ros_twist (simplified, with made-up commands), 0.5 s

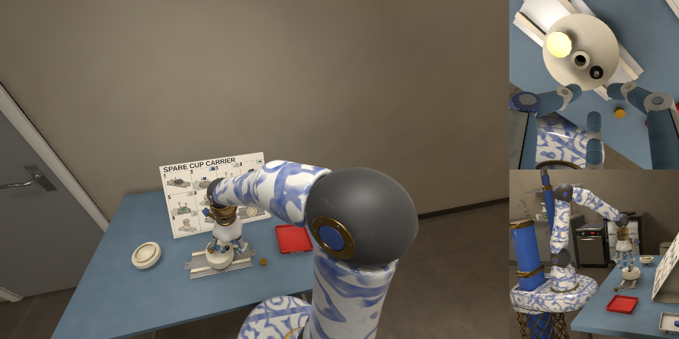R 361 172 108, 0 0 -100, 30 -95 0, 34, tips 0 -25 146, 22 12 147, -22 12 146. Base. Camera 26 139 678, 79 -11 -60, -14 -99 0

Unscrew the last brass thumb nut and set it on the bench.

twist: {linear: {x: 0.026, y: 0.125, z: 0.011}, angular: {x: 0.00, y: 0.01, z: -1.46}}
gripper: {position: 0.034}
thumb: {thumb_x: 0.000, thumb_y: 0.000, thumb_z: 0.000}
index: {index_x: 0.000, index_y: 0.000, index_z: 0.000}
middle: {middle_x: 0.000, middle_y: 0.000, middle_z: 0.000}
cmd_vel: {linear: {x: 0.000, y: 0.000}, angular: {z: 0.000}}
